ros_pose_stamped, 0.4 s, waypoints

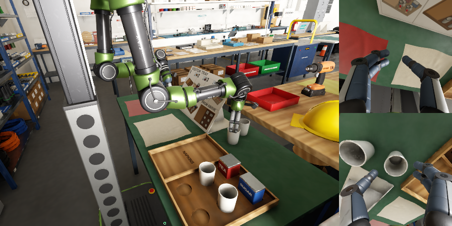R 516 -230 103, 0 0 -100, -73 -69 0, 77, tips 0 -48 146, 12 46 146, -12 46 146. L 354 223 128, 0 0 -100, 18 -98 0, 27, tips 0 23 146, 12 -21 147, -12 -21 147. Base. Camera -44 -798 579, 33 82 -47, 92 -39 -4
right_pose: {position: {x: 0.5164, y: -0.2304, z: 0.1031}, orientation: {x: 0.918, y: -0.396, z: 0.000, w: 0.003}}
right_gripper: {position: 0.0774}
right_thumb: {thumb_x: 0.0000, thumb_y: -0.0481, thumb_z: 0.1456}
right_index: {index_x: 0.0115, index_y: 0.0465, index_z: 0.1464}
right_middle: {middle_x: -0.0115, middle_y: 0.0464, middle_z: 0.1463}
left_pose: {position: {x: 0.3538, y: 0.2226, z: 0.1275}, orientation: {x: -0.996, y: -0.092, z: -0.001, w: 0.000}}
left_gripper: {position: 0.0274}
left_thumb: {thumb_x: 0.0000, thumb_y: 0.0231, thumb_z: 0.1456}
left_index: {index_x: 0.0115, index_y: -0.0214, index_z: 0.1466}
left_middle: {middle_x: -0.0115, middle_y: -0.0214, middle_z: 0.1466}
base: {forward: 0.0000, left: 0.0000, turn_left: 0.000}

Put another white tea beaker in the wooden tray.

right_pose: {position: {x: 0.5156, y: -0.2322, z: 0.0591}, orientation: {x: 0.917, y: -0.398, z: -0.001, w: 0.002}}
right_gripper: {position: 0.0530}
right_thumb: {thumb_x: 0.0000, thumb_y: -0.0376, thumb_z: 0.1457}
right_index: {index_x: 0.0115, index_y: 0.0363, index_z: 0.1465}
right_middle: {middle_x: -0.0115, middle_y: 0.0356, middle_z: 0.1464}
left_pose: {position: {x: 0.3537, y: 0.2223, z: 0.1277}, orientation: {x: -0.996, y: -0.087, z: 0.000, w: 0.004}}
left_gripper: {position: 0.0278}
left_thumb: {thumb_x: 0.0000, thumb_y: 0.0235, thumb_z: 0.1461}
left_index: {index_x: 0.0115, index_y: -0.0217, index_z: 0.1467}
left_middle: {middle_x: -0.0115, middle_y: -0.0217, middle_z: 0.1467}
base: {forward: -0.0004, left: 0.0001, turn_left: 0.000}
